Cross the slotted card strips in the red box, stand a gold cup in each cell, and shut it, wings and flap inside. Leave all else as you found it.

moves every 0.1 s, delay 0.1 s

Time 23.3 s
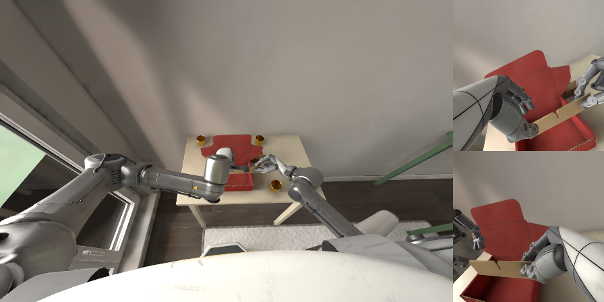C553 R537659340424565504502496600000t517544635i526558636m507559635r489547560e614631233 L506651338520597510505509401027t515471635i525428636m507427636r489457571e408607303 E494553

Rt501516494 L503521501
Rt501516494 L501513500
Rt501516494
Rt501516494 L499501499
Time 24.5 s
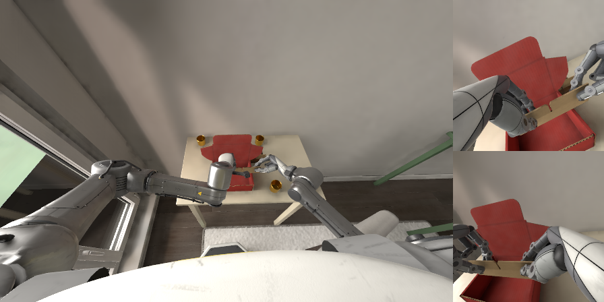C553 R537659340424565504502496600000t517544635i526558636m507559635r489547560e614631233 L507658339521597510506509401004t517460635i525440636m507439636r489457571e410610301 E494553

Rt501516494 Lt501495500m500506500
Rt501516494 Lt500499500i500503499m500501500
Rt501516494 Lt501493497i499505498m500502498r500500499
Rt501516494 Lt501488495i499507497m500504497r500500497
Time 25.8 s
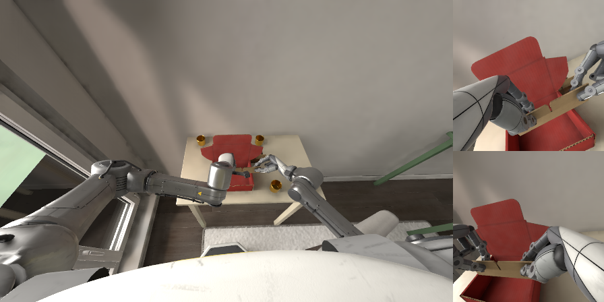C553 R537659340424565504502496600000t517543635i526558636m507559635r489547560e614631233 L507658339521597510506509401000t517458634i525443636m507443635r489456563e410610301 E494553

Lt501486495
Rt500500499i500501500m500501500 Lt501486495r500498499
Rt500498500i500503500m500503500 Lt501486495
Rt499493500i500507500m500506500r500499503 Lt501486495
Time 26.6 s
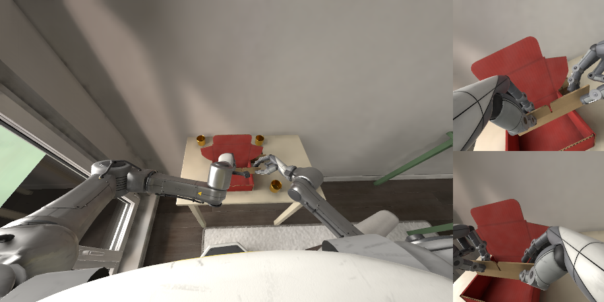C553 R537659340424565504502496600015t516535634i525566635m507567635r489545567e614631233 L507658339521597510506509401000t517458634i525444636m507443635r489453560e410610301 E494553

R500500499t500499500i500501500m501500500r500498504 Lt501486495
R505496499t499497500i500502500m500502500 Lt501486495
R511491499 Lt501486495
R520487502500500499500 Lt501486495
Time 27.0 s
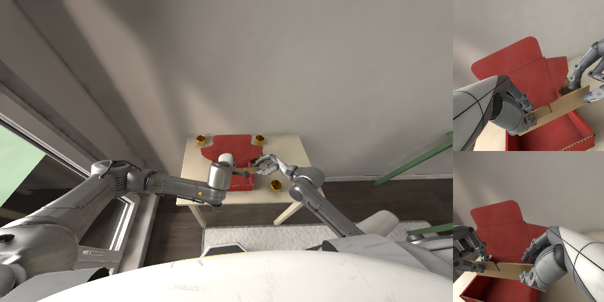C553 R539657340424565505502496600019t516533634i525568635m507568635r489543571e616629233 L507658339521597510506509401000t517458634i525444636m507443635r489453560e410610301 E494553

R527487507500500498500 Lt501486495
R527499519500500496500 Lt501486495
R524515530501500494500 Lt501486495
R522524538501500493500 L498502500500503500500t501486495
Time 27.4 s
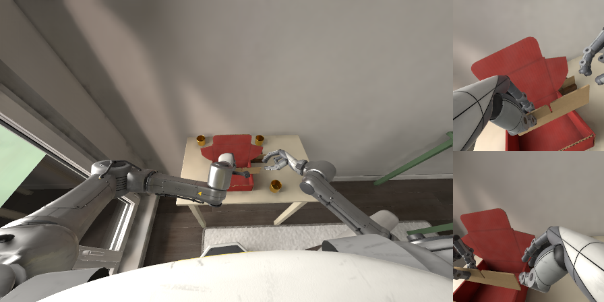C553 R550657348428569505502495600020t516532634i525568635m507569635r489543571e624623240 L507658339521597510506509401000t517458634i525444636m507443635r489453560e410610301 E494553

R521525539500501492500 L497502501500506500500t501486495
R519525539500501492500 L497503501500511500500t501486495e487484507
R517524539501501492500 L496503502500515500500t501486495
R514523539501500492500 L495504503500518501500t501486495
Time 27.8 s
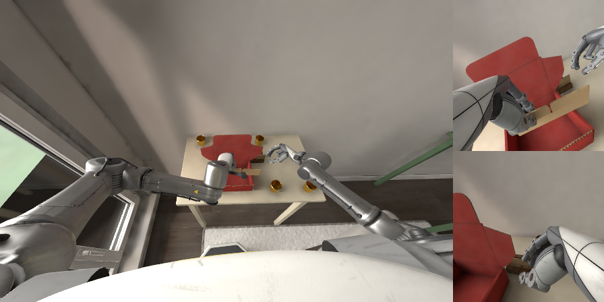C553 R559668364435576505502495600020t516532634i525568635m507569635r489543571e623621255 L506659340521597507491509401000t517458634i525444636m507443635r489453560e405605302 E494553

R511522536501500492500 L495504503499520500500t501486495
R508517528501501494500 L495504503499520500500t501486495
R505511519500501495500 L495504503500519500500t501486495e485475508
R502505509 L496504503500519500500t501486495e488473510
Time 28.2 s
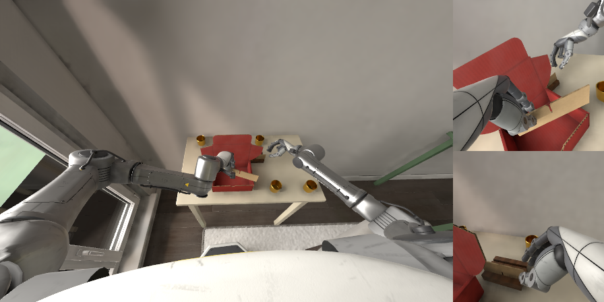C553 R563675377442581505501495600020t516532634i525568635m507569635r489543571e620621266 L505661341521598501464509407000t517458634i525444636m507443635r489453560e399598304 E494553

L496505503499520500500t501486495
L495504503499520500500t501486495
L495504504500520500500t501486495
L495504504500519500500t501486495
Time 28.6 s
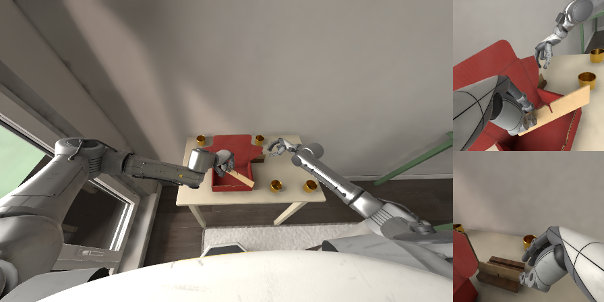C553 R564676378443582505502495600020t516532634i525568635m507569635r489543571e619621267 L504662342520598495440508421000t517458634i525444636m507443635r489453560e396589307 E494553

L495504504499519500500t500486495
L496504503499519500500t500486495m500504498
L497504503500518500500t500486495
L497503502500514500500t500486495
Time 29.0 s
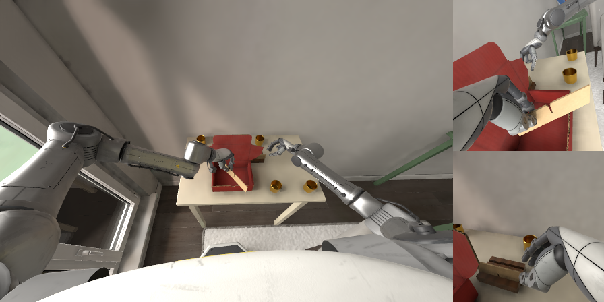C553 R564676377443582505502495600020t516532634i525568635m507569635r489543571e619621267 L502664344517598490421507440000t517458634i525444636m507443635r489453560e398579312 E494553

L497502501500509500500t500486495
L498501500499505500500t500486495
Lt500486495
Lt500486495
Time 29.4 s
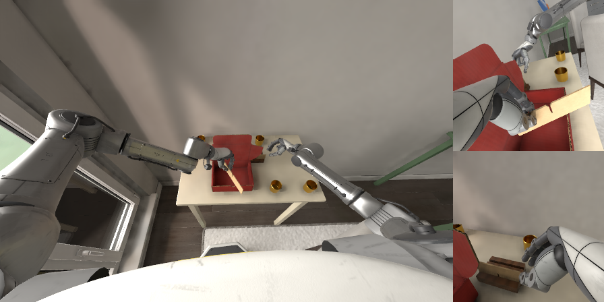C553 R564676377443582505502495600020t516532634i525568635m507569635r489543571e619621266 L502665344516598487415507447000t517458634i525444636m507443635r489453560e400574315 E494553

Lt500486495
R498501499 Lt500486495
R495507500 Lt500486495
R490514500501500500500 Lt500486495
R486519501 Lt500486495
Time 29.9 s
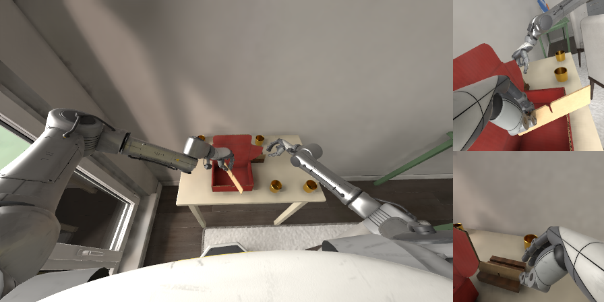C553 R562678378443582506502494600020t516532634i525568635m507569635r489543571e617623267 L501665344516598487415507447000t517458634i525444636m507443635r489453560e400574315 E494553

R485522500 Lt500486495
R486519500 Lt500486495
R488516500 Lt500486495
R493510500 Lt500486495
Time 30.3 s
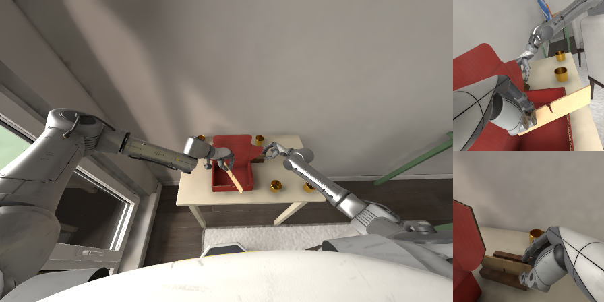C553 R556686378443582506502494600020t516532634i525568635m507569635r489543571e611627268 L502665344516598487415507447000t517458634i525444636m507443635r489453560e400574315 E494553

Lt500486495
Lt500486495
Rt500501500i500499500m500499500 Lt500486495
Rt501505500i500495500m500495500 Lt500486495
R499500499 Lt500486495
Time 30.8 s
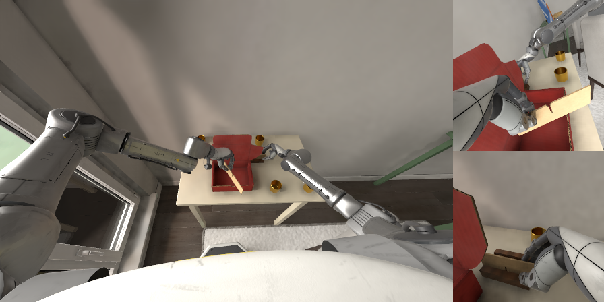C553 R556687378443582506502494600017t516534634i525567636m507567635r489543571e610628268 L502665344516598487415507447000t517458634i525444636m507443635r489453560e400574315 E494553

Rt501504500i500495500m500495500 Lt500486495
Rt501504500i500495500m500495500 Lt500486495
Ri500495500m500495500 Lt500486495
Rt501503500i500494500m500495500 Lt500486495
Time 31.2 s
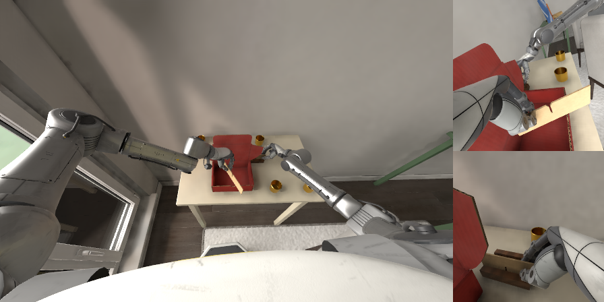C553 R556687378443582506502494600004t517539634i525560636m507560635r489543571e610628268 L502665344516598487415507447000t517458634i525444636m507443635r489453560e400574315 E494553

Rt501503501i500495500m500495500 Lt500486495
Rt501503501m500496500 Lt500486495
Rt500502499i500497499m500499499 Lt500486495
Rt501507497i499495498m500497498r500500499 Lt500486495
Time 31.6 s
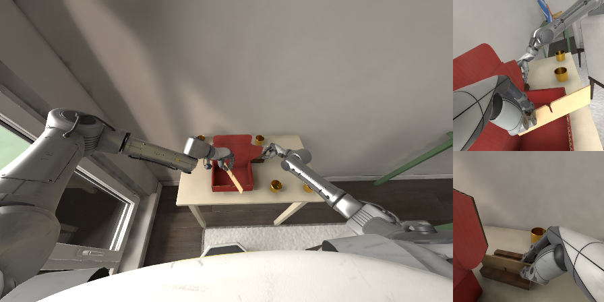C553 R556687378443582506502494600000t517541635i526557636m507557636r489543571e610628268 L502665344516598487415507447000t517458634i525444636m507443635r489453560e400574315 E494553

Rt501513495i498493497m499494496r500500497 Lt500486495
Rt501514495i498493497 Lt500486495
R500499499t501515495i498492497m499493497r500500497 Lt500486495
R500492499t501514495r500500497 Lt500486495
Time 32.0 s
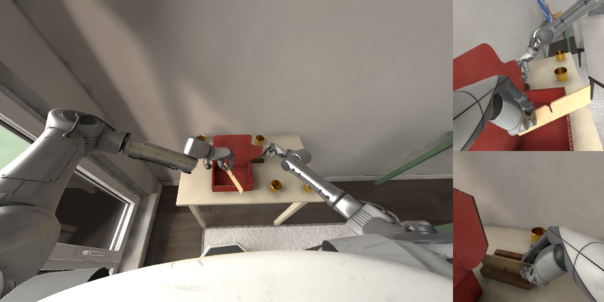C553 R556687378443582506502494600000t517542634i526556636m506556635r489543568e611628268 L502665344516598487415507447000t517458634i525444636m507443635r489453560e400574315 E494553

R501484499t501514495r500500497 Lt500486495
R507477499500499500500t501514495m500494497r500500497 Lt500486495
R517474499500498500500t501514495r500501497 Lt500486495
R533476498500496501500t501514495r500501497 Lt500486495
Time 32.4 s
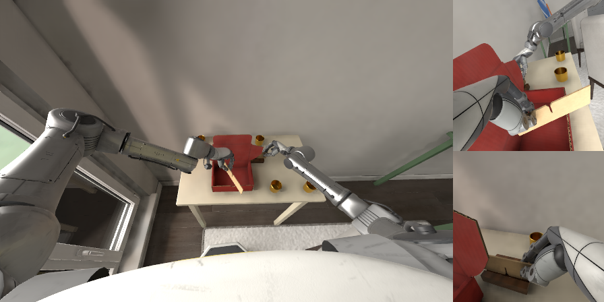C553 R559678378443582506501494600000t517542634i526556636m507556635r489544564e616624268 L502665344516598487415507447000t517458634i525444636m507443635r489453560e400574315 E494553

R547480496500494501500t501514495 Lt500486495
R550477490500492501500t501514495r500501498 Lt500486495
R542471484501490501500t501514495 Lt500486495
R518464476501489501500t501514495r500501499 Lt500486495
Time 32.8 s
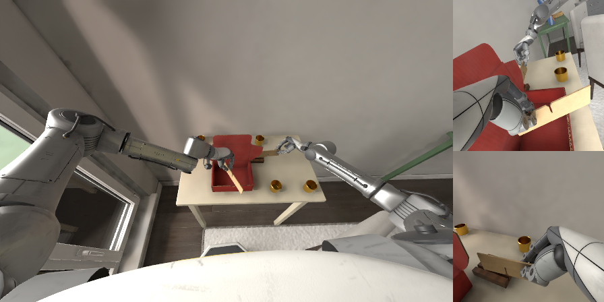C553 R577669374442581500490493599000t517542634i526556636m507556635r489545561e633604268 L501665344516598487415507447000t517458634i525444636m507443635r489453560e399574315 E494553

R493461469500488501500t501514495r499501499 Lt500486495
R473464466500488501500t501514495 Lt500486495
R461471468500489501500t501514495 Lt500486495
R453478471500491501500t501514495 Lt500486495
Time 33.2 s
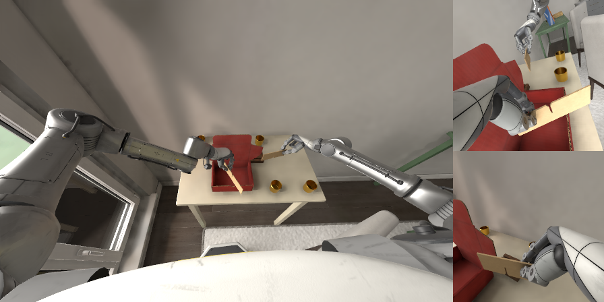C553 R570654362442581492475492597000t517542634i526556636m507556635r488546560e641594264 L501665344516598487416507447000t517458634i525444636m507443635r489453560e400574315 E494553

R450483473500492501500t501515495 Lt500486495m499504499
R447487474500492501500t501515495 Lt500486495
R445490476500492501500t501515495 Lt500486495
R444494477501493501500t501514495 Lt500486495
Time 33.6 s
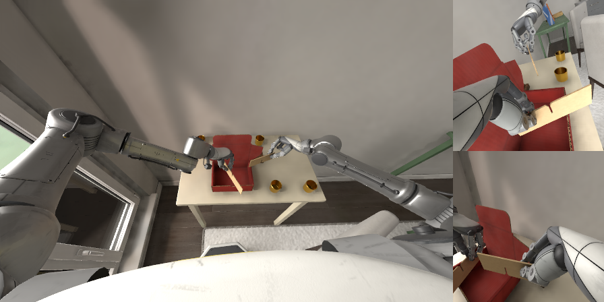C553 R549648351443581486465492593000t517542634i526556636m507556635r488546560e638600263 L501665344516598487415507447000t517458634i525444636m507442636r489453560e400574315 E494553

R444498479501493501500t501514495 Lt500486495
R445501480500494501500t501514495 Lt500486495
R448502482500494501500t501515495 Lt500486495
R459502486501495501500t501515495 Lt500486495
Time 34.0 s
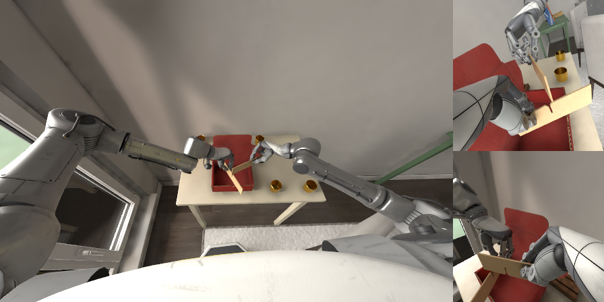C553 R526648343443580481457491590000t517542634i526556636m507556635r488546560e628612266 L502665344516598487415507447000t517458634i525444636m507442636r489453560e400574315 E494553

R472502490501497501500t501515495 Lt500486495
R486502494t501515494 Lt500486495
R495501497500499501500t501515494 Lt500486496
Rt501514495 Lt499486496
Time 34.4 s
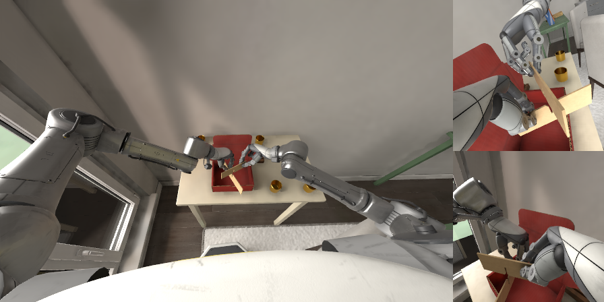C553 R519648341443580480454490588000t517542634i526556636m507556635r488546560e624617268 L502665344516598487415507447000t517458634i525444636m507442636r489453560e400574315 E494553

R500501499500500500500t501514495 Lt499486495
Rt501514495 Lt499486495
Rt501515495 Lt499487495
Rt501515495 Lt499487495
R499502500499501500500t501515495 Lt499487495
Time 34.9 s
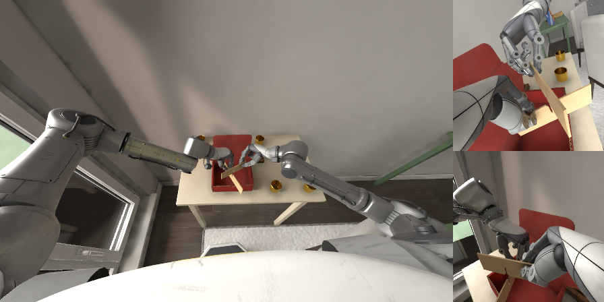C553 R519648341443580480454490588000t517542634i526556636m507556635r488546560e624617267 L502665344516598487415507447000t517457634i525443636m507442636r489453560e400574315 E494553

R499505501498502499500t501515495 Lt499487495
R499508501498502499500t501515495 Lt499487495i499508496
R498511500498501500500t501515495 Lt499487495
R499513499t501515494 Lt499486495
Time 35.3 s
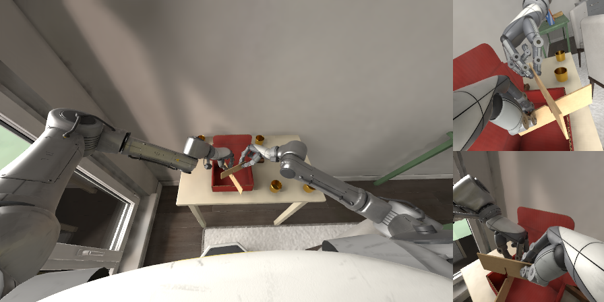C553 R519650341443580479456492589000t517542634i526556636m507556635r488546560e622618268 L502665344516598487415507447000t517458634i526444636m507442636r489453560e400574315 E494553

R499513499500501500500t501515494 Lt499487495i498507497m500505497
R499514499501501500500t501514495 Lt499487495
R499515498t501514495 Lt499487495
R499516499t501515495 Lt499487496
